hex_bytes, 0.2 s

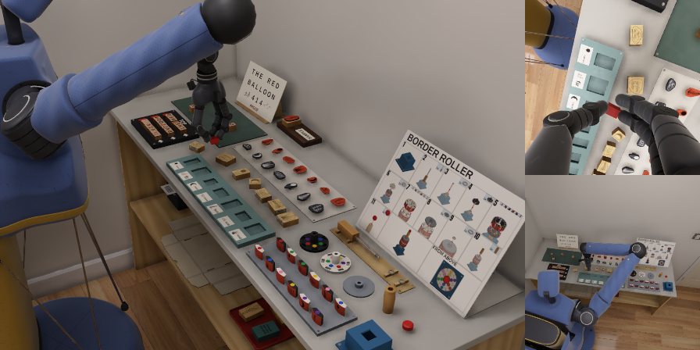R -157 935 1782, 3 100 0, 71 -2 70, 13, tips 0 -19 177, 15 14 176, -15 20 178. Base. Camera 1065, 0 52 85, 100 0 0

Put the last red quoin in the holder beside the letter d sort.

A928A07FA7FA8067B7FFF800800800800800800800800800800800800
